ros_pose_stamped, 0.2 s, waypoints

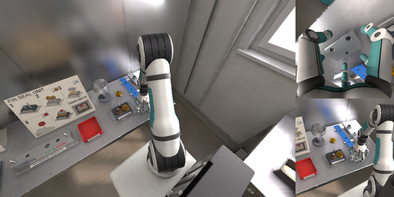R 466 -205 39, 0 0 -100, 100 -9 0, 102, tips 0 -60 146, 69 -22 146, 34 48 146, -34 48 146, -71 -23 147. Camera 2 137 831, 49 -40 -77, -63 -78 0
pose: {position: {x: 0.4660, y: -0.2054, z: 0.0395}, orientation: {x: -0.738, y: -0.675, z: 0.001, w: 0.000}}
gripper: {position: 0.1024}
thumb: {thumb_x: 0.0000, thumb_y: -0.0603, thumb_z: 0.1464}
index: {index_x: 0.0688, index_y: -0.0225, index_z: 0.1465}
middle: {middle_x: 0.0342, middle_y: 0.0476, middle_z: 0.1465}
ring: {ring_x: -0.0342, ring_y: 0.0478, ring_z: 0.1464}
little: {little_x: -0.0705, little_y: -0.0231, little_z: 0.1468}

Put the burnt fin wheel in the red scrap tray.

pose: {position: {x: 0.4666, y: -0.2055, z: 0.0683}, orientation: {x: -0.726, y: -0.688, z: 0.001, w: 0.001}}
gripper: {position: 0.1109}
thumb: {thumb_x: 0.0000, thumb_y: -0.0616, thumb_z: 0.1463}
index: {index_x: 0.0698, index_y: -0.0229, index_z: 0.1465}
middle: {middle_x: 0.0354, middle_y: 0.0494, middle_z: 0.1467}
ring: {ring_x: -0.0355, ring_y: 0.0491, ring_z: 0.1467}
little: {little_x: -0.0720, little_y: -0.0235, little_z: 0.1468}
